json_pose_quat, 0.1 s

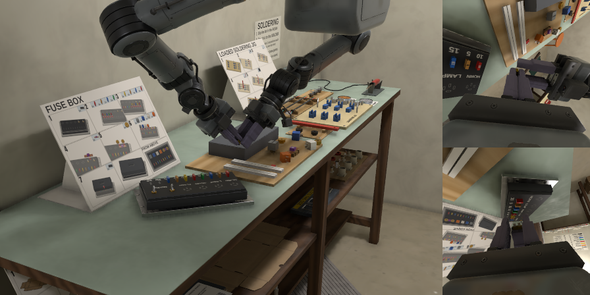R 253 -13 135, 31 63 -71, -90 44 -1, 27. L 264 11 147, -30 -62 -73, -32 -65 69, 5. Base. Camera -436 1377 649, 45 -83 -33, -88 -48 1
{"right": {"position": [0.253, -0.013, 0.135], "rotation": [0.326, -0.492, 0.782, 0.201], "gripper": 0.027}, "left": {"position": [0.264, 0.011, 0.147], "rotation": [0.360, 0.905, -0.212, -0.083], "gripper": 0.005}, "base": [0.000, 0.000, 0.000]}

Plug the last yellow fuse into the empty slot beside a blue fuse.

{"right": {"position": [0.252, -0.017, 0.137], "rotation": [0.325, -0.495, 0.780, 0.202], "gripper": 0.033}, "left": {"position": [0.266, 0.014, 0.150], "rotation": [0.360, 0.905, -0.212, -0.082], "gripper": 0.000}}
